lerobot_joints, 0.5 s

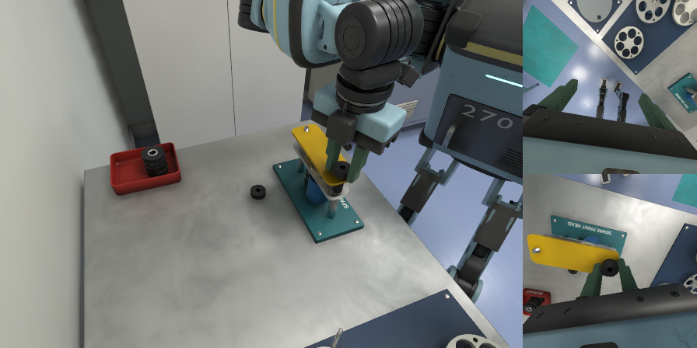R joints 134 43 -85 109 -76 100 -108, 468 -189 133, 0 0 -100, 8 100 0, 29. L joints 152 30 -96 95 -62 98 -115, 482 130 216, 0 0 -100, 0 -100 0, 110. Torso joints 362. Base. Camera 837 -53 491, -55 -44 -71, -63 77 1
{"right_j1.pos": 134.3, "right_j2.pos": 42.9, "right_j3.pos": -85.2, "right_j4.pos": 109.1, "right_j5.pos": -75.5, "right_j6.pos": 100.2, "right_j7.pos": -107.5, "right_grip.pos": 26, "left_j1.pos": 151.5, "left_j2.pos": 30.2, "left_j3.pos": -95.7, "left_j4.pos": 94.9, "left_j5.pos": -62.2, "left_j6.pos": 97.9, "left_j7.pos": -114.7, "left_grip.pos": 100, "t1.pos": 362.5, "forward.pos": 0.0, "left.pos": 0.0, "turn_left.pos": 0.0}

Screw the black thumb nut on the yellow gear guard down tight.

{"right_j1.pos": 138.6, "right_j2.pos": 43.2, "right_j3.pos": -90.8, "right_j4.pos": 109.0, "right_j5.pos": -73.4, "right_j6.pos": 96.9, "right_j7.pos": -41.9, "right_grip.pos": 0, "left_j1.pos": 151.5, "left_j2.pos": 30.2, "left_j3.pos": -95.7, "left_j4.pos": 94.9, "left_j5.pos": -62.2, "left_j6.pos": 97.8, "left_j7.pos": -114.6, "left_grip.pos": 100, "t1.pos": 363.1, "forward.pos": 0.1, "left.pos": 0.0, "turn_left.pos": 0.0}
